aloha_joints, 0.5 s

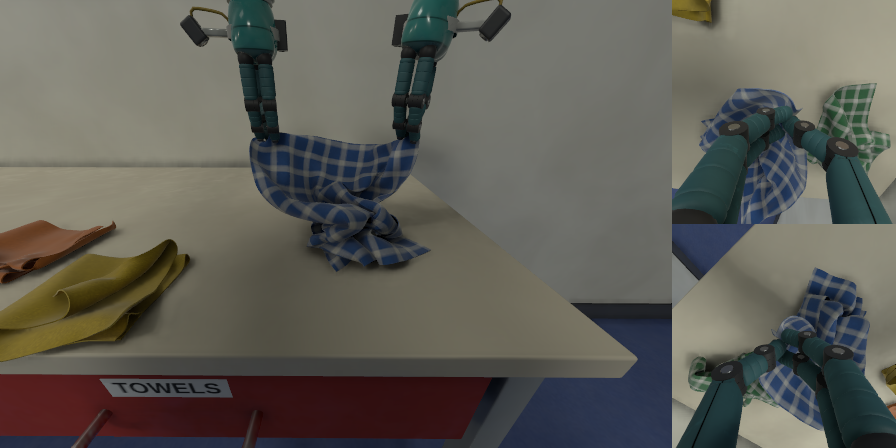R joints 121 55 -88 88 -74 80 90, 558 -110 958, 5 6 -100, -84 54 -1, 0, tips 0 -6 146, 12 5 148, -12 -1 146. L joints 109 49 -68 84 -90 95 70, 574 109 956, 8 2 -100, 98 18 8, 0, tips 0 7 146, 12 0 146, -12 -5 148. Torso joints 415. Base. Head 0 26. Camera 192 0 977, 90 0 -44, 0 -100 0
[1.904, 0.856, -1.185, 1.465, -1.577, 1.662, 1.214, 0.00, 0.000, 0.007, 0.146, 0.012, 0.000, 0.146, -0.012, -0.005, 0.148, 2.119, 0.967, -1.541, 1.541, -1.299, 1.394, 1.572, 0.00, 0.000, -0.006, 0.146, 0.012, 0.005, 0.148, -0.012, -0.001, 0.146, 0.415, 0.000, 0.000, 0.000, 0.000, 0.451]

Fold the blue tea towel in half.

[1.971, 0.897, -1.146, 1.510, -1.543, 1.721, 1.135, 0.00, 0.000, -0.005, 0.141, 0.012, 0.007, 0.143, -0.012, 0.005, 0.143, 2.186, 1.007, -1.495, 1.561, -1.314, 1.491, 1.255, 0.00, 0.000, 0.006, 0.141, 0.012, -0.006, 0.143, -0.012, -0.007, 0.143, 0.415, 0.000, 0.000, 0.000, 0.000, 0.451]
